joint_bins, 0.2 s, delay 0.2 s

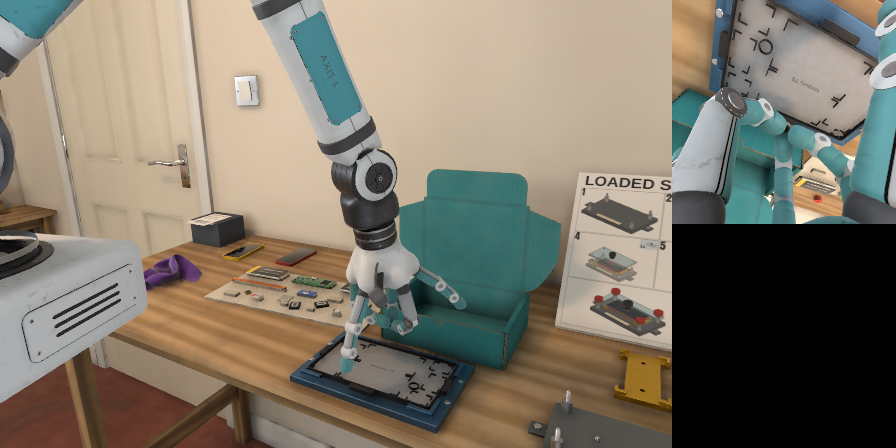R joints 39 34 120 5 14 -90, 447 -305 85, 17 -12 -98, 68 73 3, 7, tips 0 -11 132, 104 -34 136, 7 9 132, -7 9 132, -104 -34 136. Torso joints 742. Base. Camera -210 -449 442, 91 32 -27, 32 -95 -4

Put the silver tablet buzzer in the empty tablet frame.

134 140 116 127 137 124 8 128 128 128 128 128 128 128 128 128 128 128 128 128 128 128 128 128 128 128
